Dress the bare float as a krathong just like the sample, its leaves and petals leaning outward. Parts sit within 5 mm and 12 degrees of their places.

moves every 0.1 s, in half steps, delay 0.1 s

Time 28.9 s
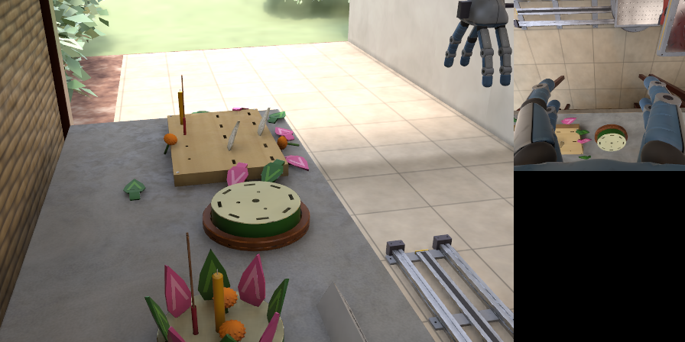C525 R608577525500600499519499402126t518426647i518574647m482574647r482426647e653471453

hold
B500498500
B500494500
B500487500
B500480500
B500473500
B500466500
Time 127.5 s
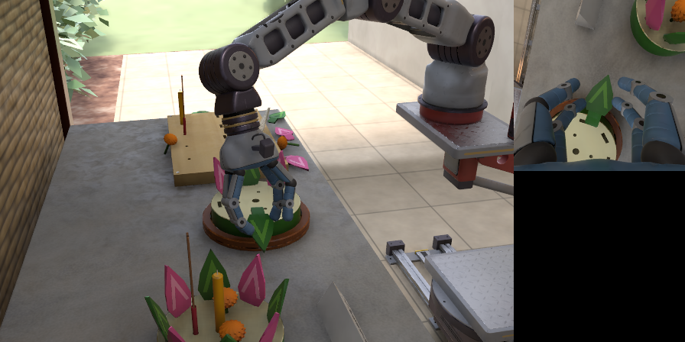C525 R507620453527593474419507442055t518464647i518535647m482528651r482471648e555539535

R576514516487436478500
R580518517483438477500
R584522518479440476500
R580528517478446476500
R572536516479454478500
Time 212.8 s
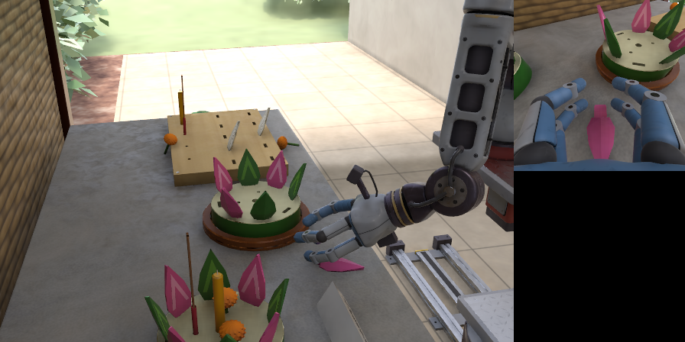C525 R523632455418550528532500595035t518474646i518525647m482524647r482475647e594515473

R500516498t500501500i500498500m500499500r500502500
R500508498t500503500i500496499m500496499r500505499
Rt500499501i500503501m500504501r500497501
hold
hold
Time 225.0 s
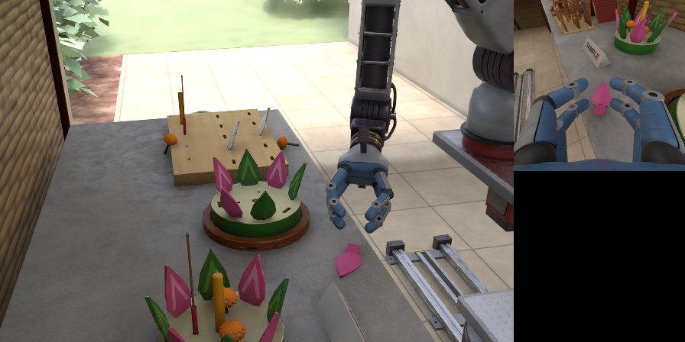C525 R543625462478545413403501525031t518476646i518523646m482524646r482476647e567502521

R500498500
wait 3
R500504498500504500500
R502510498500510500500
R503522496500520500500
R503534496500524502500
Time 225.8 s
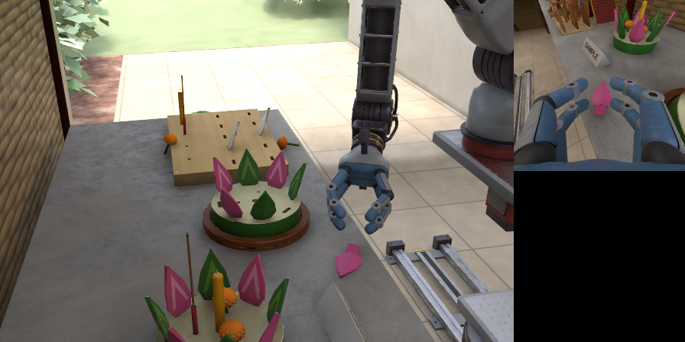C525 R543626461473545415405501531031t518476646i518523646m482524646r482476647e567503518

R503540496502518502500
R502538498
R500528500500502500500
R500520500
hold
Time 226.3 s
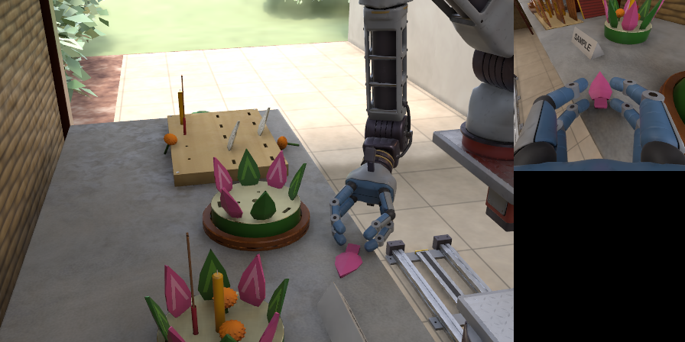C525 R543634461466545418408500538031t518476646i518523646m482524646r482476647e562511512

hold
hold
hold
Rm500489500r500511500
Rm500485497r500515497
Rm500484496r500516496
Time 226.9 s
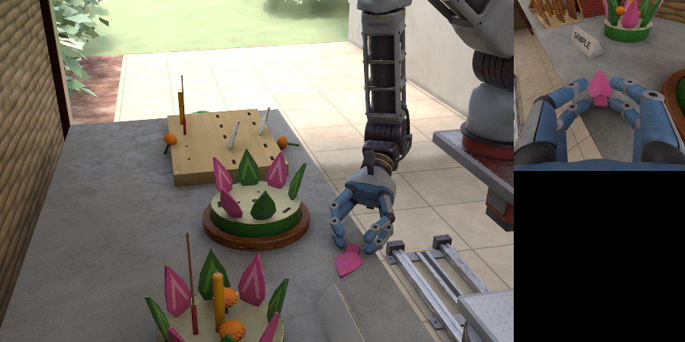C525 R543634461466545418408500538031t518476646i518523646m482519647r482481647e562511512

Rm500483493r500517493
Rm500482492r500518492
Rm500483493r500517493
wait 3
R500490500
R500478500498500498500
R500464502489498490500
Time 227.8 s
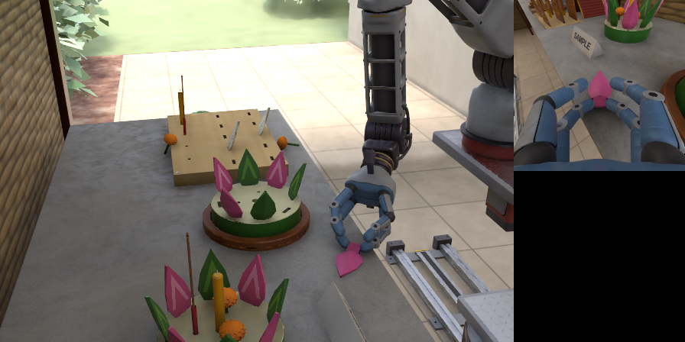C525 R543633461466545418408500538031t518476646i518523646m482516646r482484646e563509512

R498456502479494478500
R495450503469488467500
R495446503462482457500
R495448503464476450500
R496450501470472447500
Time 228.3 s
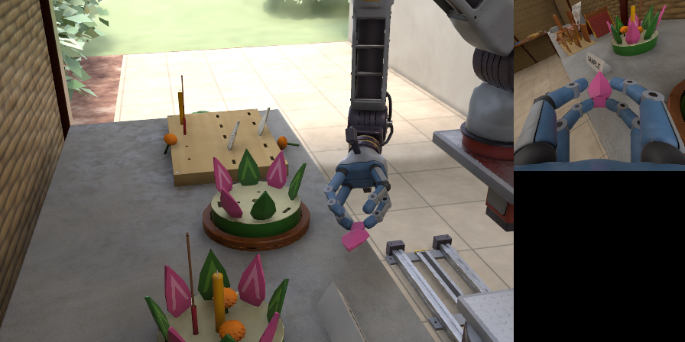C525 R543620461486529405410536524031t518476646i518523646m482516646r482484646e561507524

R496454499477468444500
R496456499485466443500
R494456499493464442500
R494456497501462443500
R495458495509460445500
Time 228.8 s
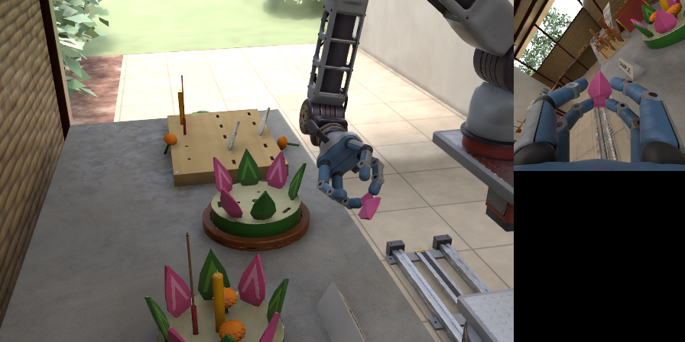C525 R543608460525515404435576495031t518476646i518523646m482516646r482484646e558509529

R495458495514460448500
R493458495524462451500
R493460493532462454500
R494460489537464459500
R494464487540466464500
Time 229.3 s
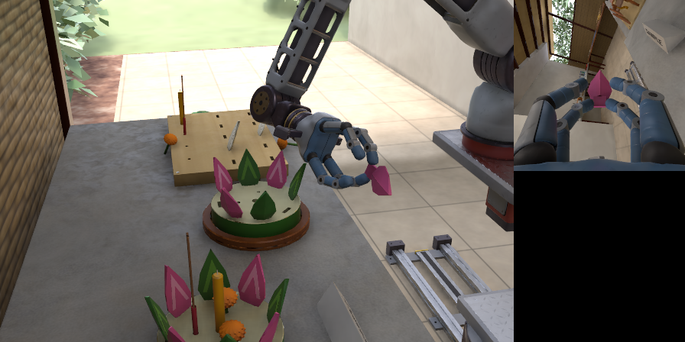C525 R542598459560515421474596499031t518476646i518523646m482516646r482484646e557511525

R493470483541472470500
R491484480540476476500
R491502478544478481500
R491516478549478484500
R491526478555480487500
